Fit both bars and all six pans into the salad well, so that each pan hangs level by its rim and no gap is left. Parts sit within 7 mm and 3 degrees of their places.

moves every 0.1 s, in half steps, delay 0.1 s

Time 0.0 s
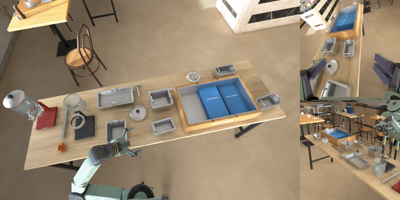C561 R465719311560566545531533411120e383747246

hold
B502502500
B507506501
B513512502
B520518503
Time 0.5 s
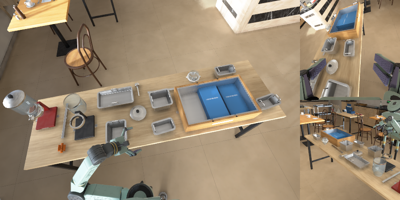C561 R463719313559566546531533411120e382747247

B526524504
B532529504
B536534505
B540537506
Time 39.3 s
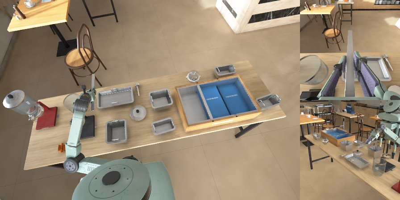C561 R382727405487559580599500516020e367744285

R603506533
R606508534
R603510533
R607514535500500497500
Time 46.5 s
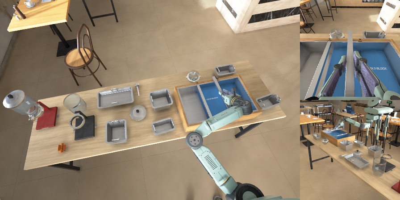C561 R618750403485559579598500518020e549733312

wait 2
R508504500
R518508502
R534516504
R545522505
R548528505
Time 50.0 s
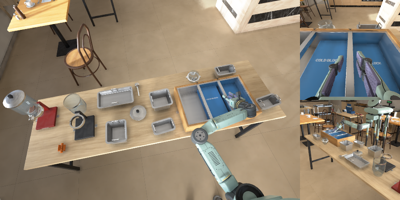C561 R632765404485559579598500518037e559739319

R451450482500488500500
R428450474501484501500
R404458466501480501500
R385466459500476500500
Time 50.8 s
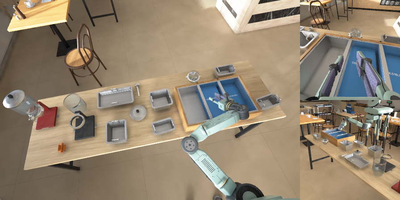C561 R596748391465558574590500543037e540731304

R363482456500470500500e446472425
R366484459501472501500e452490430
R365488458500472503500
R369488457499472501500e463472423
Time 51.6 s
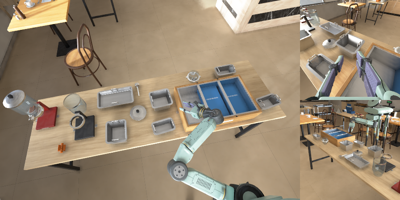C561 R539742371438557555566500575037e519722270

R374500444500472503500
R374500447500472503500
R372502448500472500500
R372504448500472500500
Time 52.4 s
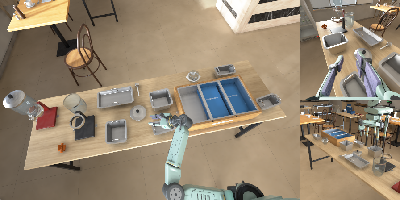C561 R484743348420555525530500595037e513725246

R372514451501472501500
R375514451500474503500
R373516453500474503500
R378516454500474503500
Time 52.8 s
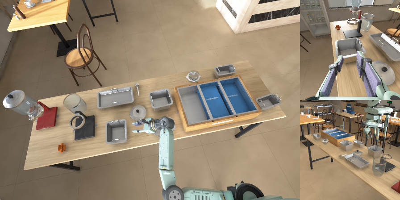C561 R456746337417555508510500600037e512728243

R390514459500476503500
R408512467501482504500
R432510475503486503500
R453508484501490501500
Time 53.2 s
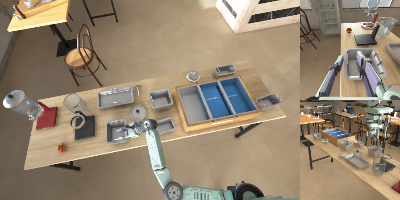C561 R431749328416554493492500600037e512730248

R474502492
R487500498499498501500
hold
R500500503
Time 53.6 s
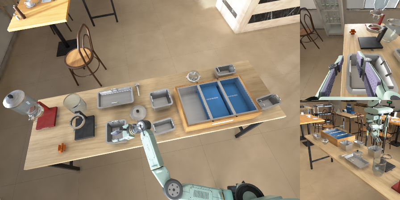C561 R424751325416553489487500599037e512731250

hold
hold
hold
R496510501500500500487
R487522501
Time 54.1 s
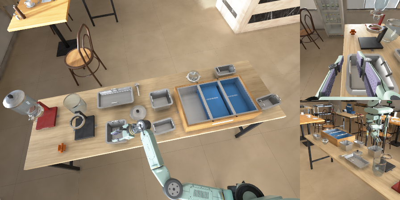C561 R424751325416553489487500599037e513731251

R477538499
R470550497503502500500
R472556499
R475552499
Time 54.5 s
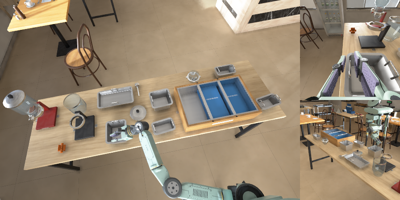C561 R420758325416553489487500599024e512735252

R483546499
R487534498
R493522498
R497512500
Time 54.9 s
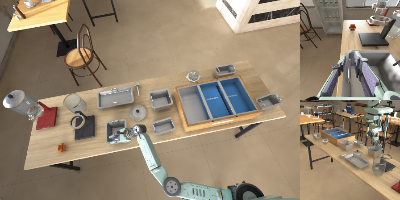C561 R415768325416553490488499599024e512740252

hold
hold
hold
R500502500500500500476
hold
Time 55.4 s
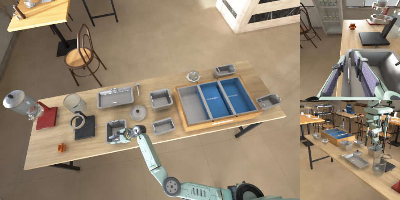C561 R415769325416553490488499599024e512741252

hold
hold
hold
R500500500
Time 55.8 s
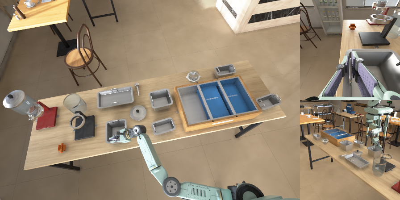C561 R415769325416553490488499599006e512741252

hold
hold
R500496500
R500488500
R500474500
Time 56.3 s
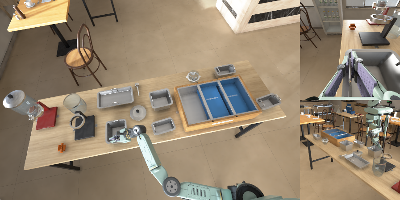C561 R415769325416553490488499599005e512741252

R500460500
R500458500
R500466500
R501480501
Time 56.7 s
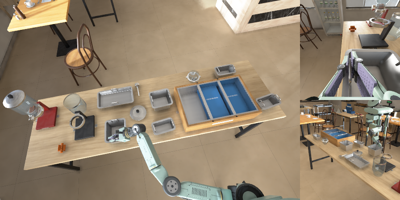C561 R415763325416553489488500599005e512738253

hold
hold
R500498500503500500500
hold
R501494499
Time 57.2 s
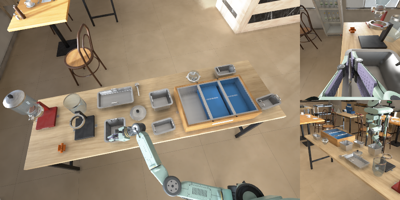C561 R415761325416553490488500599005e512737253

R504488502
R511476506503504500500
R522464515503508500500
R534454523503512500500
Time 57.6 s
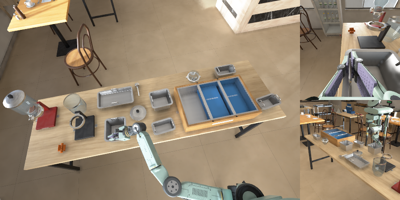C561 R417758326416553492490499599005e512735253

R548444535500516500500
R560440543500520500500
R570440550503522500500
R575442553503524500500
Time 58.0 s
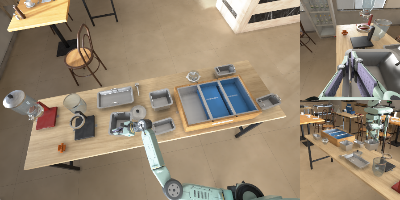C561 R428746334415553503503500600005e513730250

R577446555501526499500
R579446555501526499500
R579448555503526500500
R579452555503528500500
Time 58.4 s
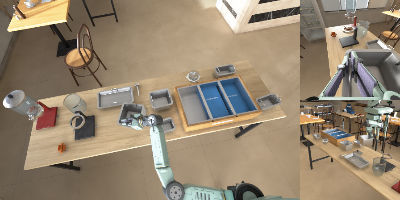C561 R444735345417553519522499598005e513725248

R581456556501528499500
R582458558501528499500
R585462561503528500500e508478515
R586466562503530500500
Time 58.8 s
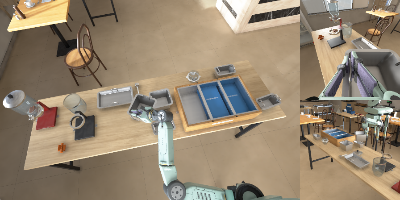C561 R462726358423553536542499591005e515721249

R586472559501530499500
R588476561501530499500
R588482561501530499500
R589490562501530499500
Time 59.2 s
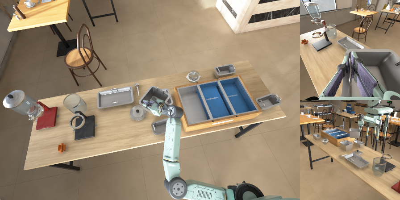C561 R481720371433553552561499580005e516718253

R589496560501528499500
R590502561501530499500
R589506560501530499500
R589510560501530499500
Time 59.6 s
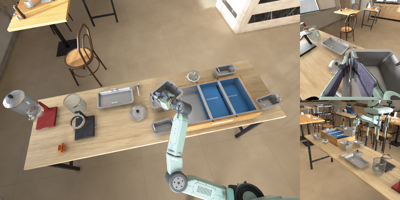C561 R500720385446553565576499564005e517718260

R589516560501530499500
R586520559501530499500
R589524560501530499500
R586526557501528499500
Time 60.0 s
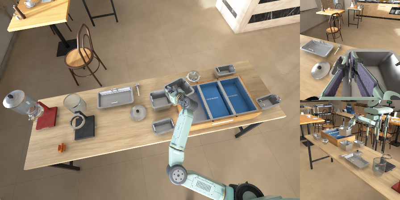C561 R519724398461552576589499546005e519722268

R586530557500530497500
R578530553500528497500
R567526544501524499500
R556520535501518499500
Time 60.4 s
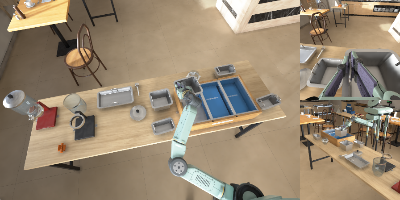C561 R536731410478553582596499527005e521726277

R543514526501514499500
R528510516500510497500
R514504509
R503498503
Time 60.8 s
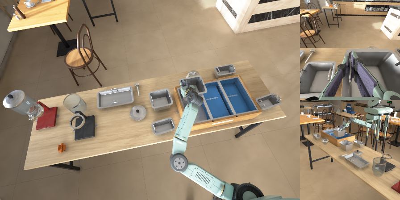C561 R544734415486553584598499518005e523729283

R501498499
R501498499500500497500
hold
hold
hold
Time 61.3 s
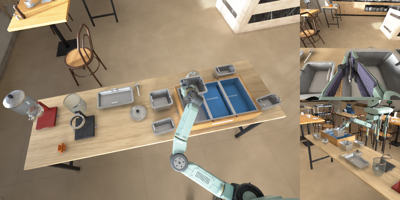C561 R545734416486553584598498517005e524729283

R499506499
R499516499499500499500
R500532500
R501544501
R501562499500502497500
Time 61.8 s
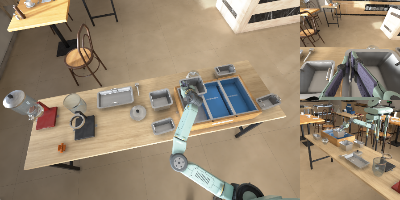C561 R545738416486553584598499518005e523731283

R501574499499502496500
R500572500
R503568500
R501554501499502499500
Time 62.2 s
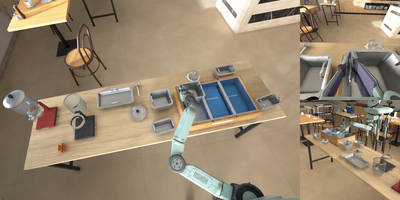C561 R545753416487553584599497517005e522740282

R500540500
R501520499
R501510499
hold
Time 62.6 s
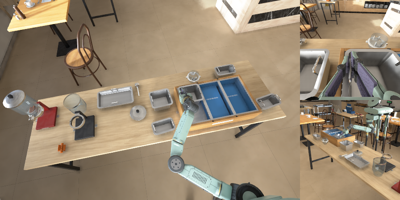C561 R545762416488554583599498516005e521745281

hold
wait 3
R500498497
R499500496501498499500
R497502497
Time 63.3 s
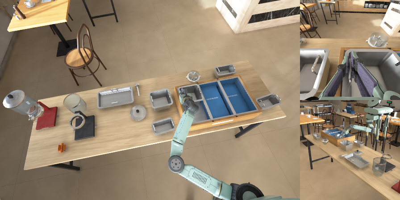C561 R545763416488554583599498516005e521745281

R499504499
R499506499e499494499
R499508499
R499506499500500500500
